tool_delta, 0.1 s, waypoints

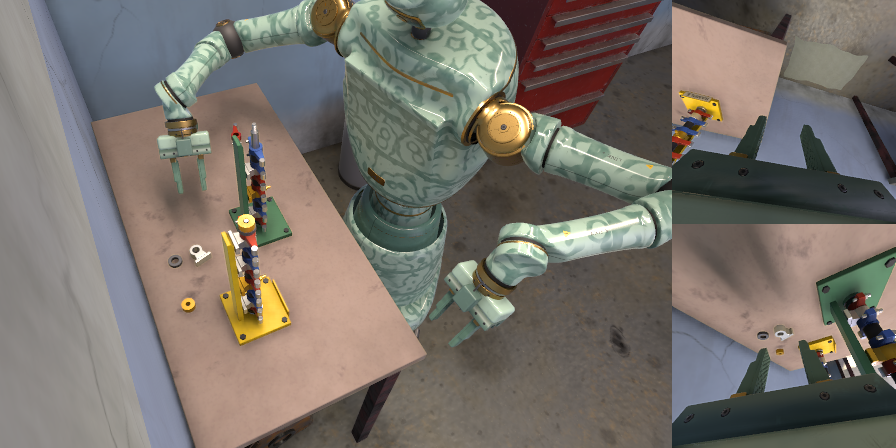R -259 896 767, 15 80 -58, 97 0 25, 41. L 267 812 395, -38 90 -22, 51 0 -86, 48. Base. Camera 1018, 7 80 60, 100 -8 0

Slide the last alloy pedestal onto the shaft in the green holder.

R488495521494497492500 L500500500500499500500 B500500500
